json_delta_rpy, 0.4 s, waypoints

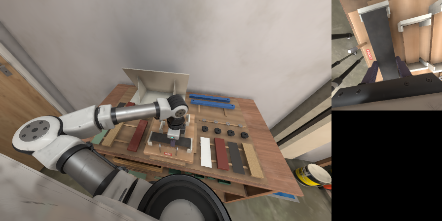R 523 77 97, -1 0 -100, 99 13 -1, 49. Base. Camera 246 26 590, 66 22 -72, 32 -95 0

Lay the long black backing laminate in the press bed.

{"arm": {"position": {"x": -0.5, "y": 1.0, "z": -27.1}, "rotation": {"roll": -0.2, "pitch": -0.1, "yaw": 0.1}, "grip": 0.42}, "base": {"forward": -0.6, "left": -0.4, "turn_left": 0.0}}
